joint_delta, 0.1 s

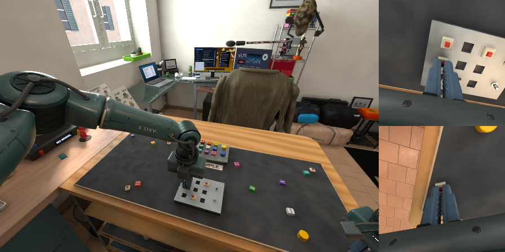R joints 89 98 -107 131 -102 77 -69, 275 -390 34, 0 -1 -100, 97 24 0, 5. L joints 105 11 -121 90 -74 63 56, 454 23 48, 0 1 -100, -26 -97 -1, 5. Torso joints 367. Base. Camera 117 3 496, 85 3 -53, 3 -100 0

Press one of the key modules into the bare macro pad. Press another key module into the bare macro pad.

R510504519504519524496495 L486496493493494490498495 B500500500
